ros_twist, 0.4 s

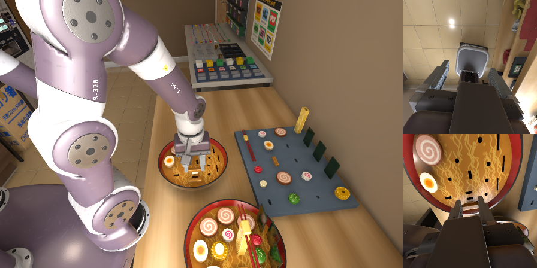R 256 -335 112, 0 0 -100, 18 -98 0, 39. L 341 78 78, 0 0 -100, 0 -100 0, 94. Base. Camera -128 -409 594, 74 9 -67, 9 -100 -3

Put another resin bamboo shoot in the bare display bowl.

right_twist: {linear: {x: 0.001, y: 0.002, z: -0.026}, angular: {x: 0.00, y: 0.00, z: 0.01}}
right_gripper: {position: 0.029}
left_twist: {linear: {x: 0.000, y: 0.000, z: 0.000}, angular: {x: 0.00, y: 0.00, z: 0.00}}
left_gripper: {position: 0.094}
cmd_vel: {linear: {x: 0.000, y: 0.000}, angular: {z: 0.000}}
